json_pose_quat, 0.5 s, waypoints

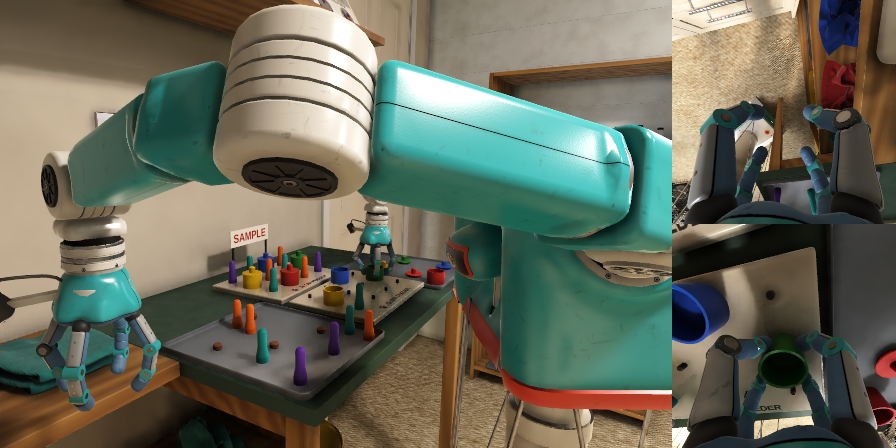R 274 -487 43, 2 2 -100, -99 -13 -2, 40, tips 0 -26 122, 26 0 122, 0 27 122, -27 0 123. L 576 243 112, 0 1 -100, 99 13 0, 60, tips 0 37 123, 37 0 123, 0 -37 123, -37 0 123. Base. Camera 289 676 363, 8 -98 -16, -100 -8 1
{"right": {"position": [0.274, -0.487, 0.043], "rotation": [0.012, -0.751, 0.660, 0.000], "gripper": 0.040, "thumb": [0.000, -0.026, 0.122], "index": [0.026, 0.000, 0.122], "middle": [0.000, 0.027, 0.122], "ring": [-0.027, 0.000, 0.123]}, "left": {"position": [0.576, 0.243, 0.112], "rotation": [0.001, -0.659, -0.752, -0.003], "gripper": 0.060, "thumb": [0.000, 0.037, 0.123], "index": [0.037, 0.000, 0.123], "middle": [0.000, -0.037, 0.123], "ring": [-0.037, 0.000, 0.123]}, "base": [0.000, 0.000, 0.000]}

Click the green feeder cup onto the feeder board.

{"right": {"position": [0.275, -0.485, 0.034], "rotation": [0.017, -0.751, 0.660, -0.001], "gripper": 0.025, "thumb": [0.000, 0.010, 0.096], "index": [-0.021, 0.000, 0.082], "middle": [0.000, -0.020, 0.082], "ring": [0.020, 0.000, 0.080]}, "left": {"position": [0.575, 0.244, 0.112]}}
